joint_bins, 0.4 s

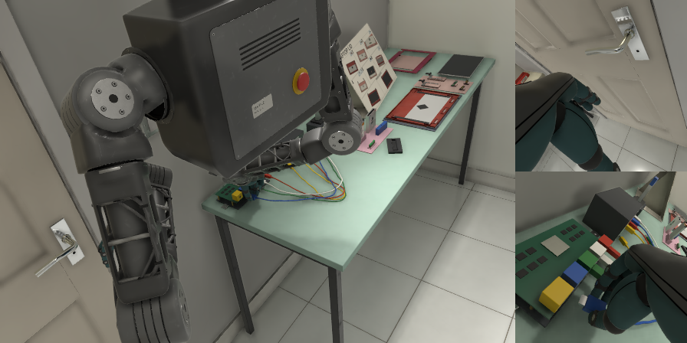R joints -15 12 -26 91 -34 -81 114, 326 -260 50, 6 -1 -100, 23 -97 2, 15, tips 15 31 124, 24 60 126, 6 62 125, -10 42 56. L joints -30 21 -31 134 -36 -97 87, 262 216 237, 0 0 -100, -58 -82 1, 96, tips 15 12 123, 21 -106 124, 4 -106 125, -13 -107 122. Torso joints 624. Base. Camera -534 493 949, 60 -56 -58, -74 -65 -14

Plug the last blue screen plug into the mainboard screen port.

138 129 127 120 139 109 151 2 128 128 128 128 128 128 128 128 128 128 128 128 128 128 128 128 128 128 128 255 128 128 128 128 128 128 128 128 128 128 128 128 128 128 128 128
